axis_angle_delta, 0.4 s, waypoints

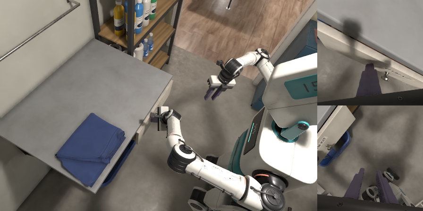R 351 -237 263, 10 3 -99, -82 -56 -10, 34. L 586 -38 92, 45 -22 -87, 46 -77 43, 0. Base. Camera 392 564 1201, 16 -53 -83, -88 -45 12

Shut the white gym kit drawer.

right position: 0.0 0.0 0.0
left position: 0.7 0.0 0.0; rotation: 0.06 -0.73 0.68 0.2
base: 0.0 0.0 0.0
